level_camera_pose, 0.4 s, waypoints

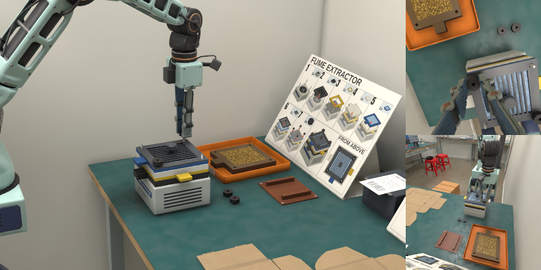R -43 640 1592, -1 100 0, 43 0 -90, 23. Base. Camera 806, 0 38 92, 100 -1 0
R489660648499600500543500410023 B500500500

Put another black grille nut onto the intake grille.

R489662648499600500543500410015
